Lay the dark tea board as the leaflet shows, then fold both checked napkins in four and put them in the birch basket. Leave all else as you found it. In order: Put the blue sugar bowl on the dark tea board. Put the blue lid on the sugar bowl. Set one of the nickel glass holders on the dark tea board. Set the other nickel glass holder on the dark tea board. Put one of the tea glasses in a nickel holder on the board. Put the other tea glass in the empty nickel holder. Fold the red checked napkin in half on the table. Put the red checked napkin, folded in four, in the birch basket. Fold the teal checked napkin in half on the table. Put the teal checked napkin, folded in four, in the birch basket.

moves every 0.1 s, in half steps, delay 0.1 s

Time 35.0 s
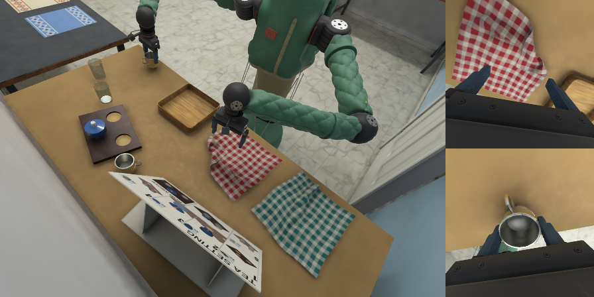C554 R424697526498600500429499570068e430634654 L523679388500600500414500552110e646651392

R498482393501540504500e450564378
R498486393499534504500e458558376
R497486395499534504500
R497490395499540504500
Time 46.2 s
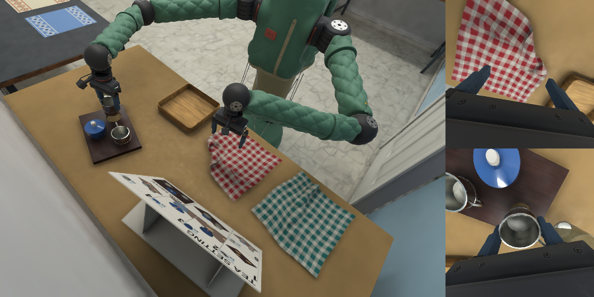C554 R399691429495599489409500541068e417650560 L523679387500600500414500552110e647651392

R504502501500496500500
hold
hold
hold
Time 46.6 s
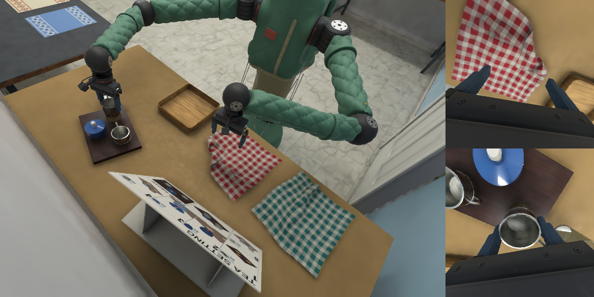C554 R399692429496599489407500537068e417651561 L523679388500600500414500552110e647651392

hold
R504494499
hold
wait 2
R502508498
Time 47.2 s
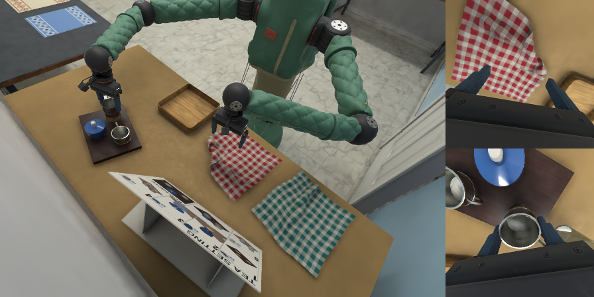C554 R399692429496599489407500537068e417651561 L523679388500600500414500552110e647651392

R503518497
R503518497
R502512500
R503506503
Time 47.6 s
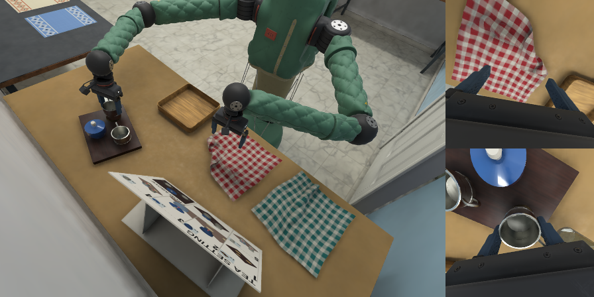C554 R400696428496599489407500537068e417653560 L523679387500600500414500552110e647651392

R503500505502500500500
R503498505504500499500
R503498503507500497500
R504500501511500496500
